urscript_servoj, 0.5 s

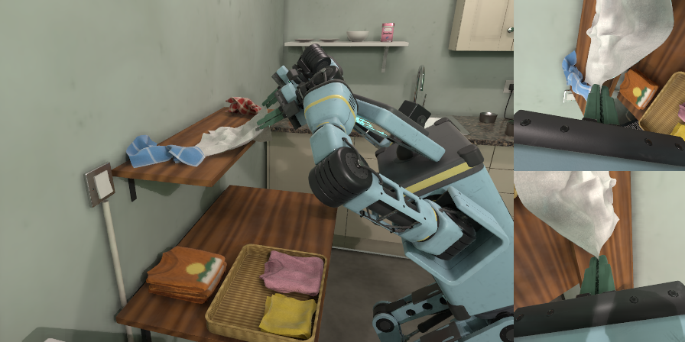R joints 155 17 -67 78 74 -99 -38, 589 -71 1265, 73 10 -68, 67 8 74, 2. L joints 157 29 -72 101 68 -102 -21, 552 134 1252, 85 6 -52, -52 -4 -85, 2. Torso joints 308. Base. Camera 321 1062 1491, 24 -90 -37, -97 -26 -1
servoj([2.6966, 0.2984, -1.1675, 1.3697, 1.2872, -1.7356, -0.6643]) # right
rq_move(251) # right
servoj([2.7342, 0.5117, -1.2526, 1.7640, 1.1870, -1.7835, -0.3723]) # left
rq_move(251) # left
set_torso([0.308])
set_base([0.000, 0.000, 0.0000])

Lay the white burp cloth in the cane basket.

servoj([2.7915, 0.3384, -1.1484, 1.3994, 1.3386, -1.8290, -0.6269]) # right
rq_move(255) # right
servoj([2.8167, 0.4294, -1.2083, 1.6017, 1.2863, -1.8409, -0.4623]) # left
rq_move(255) # left
set_base([0.000, 0.000, 0.0003])
